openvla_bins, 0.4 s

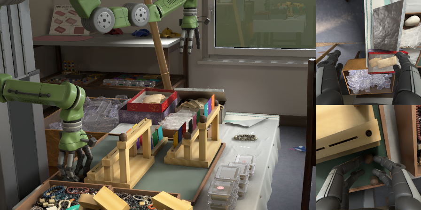R -254 218 1449, 3 96 27, -55 25 -80, 21, tips 18 -18 147, 18 19 147, -18 17 146, -18 -17 146. L 147 -256 2099, 3 96 27, -35 26 -90, 126, tips 18 74 147, 18 -74 147, -18 -74 147, -18 74 147. Base. Camera 621, -3 -96 -27

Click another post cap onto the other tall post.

134 106 126 128 128 128 7 128 133 126 128 120 125 128 120 125 128 136 125 128 128 128 128 128 128 255 128 128 128 128 128 128 128 128 128 128 128 128 128 128 128
